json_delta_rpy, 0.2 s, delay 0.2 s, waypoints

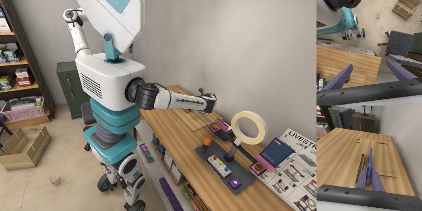R 650 -157 68, 27 72 -64, 94 -35 0, 17. L 340 282 472, 0 0 -100, 0 100 0, 128. Base. Camera -313 -591 720, 65 52 -56, 66 -75 6

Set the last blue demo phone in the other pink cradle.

{"right": {"position": {"x": -0.1, "y": 0.1, "z": 5.5}, "rotation": {"roll": -0.1, "pitch": 0.0, "yaw": 0.8}, "grip": 0.00}}
